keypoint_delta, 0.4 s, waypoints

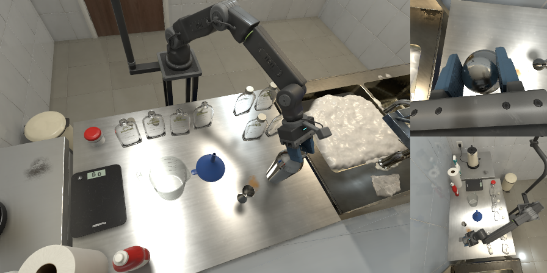R 344 551 287, 41 70 -58, -82 0 -57, 44. Camera 770, 7 86 51, 100 -9 0

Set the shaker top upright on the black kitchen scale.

R496502508496490486512490497
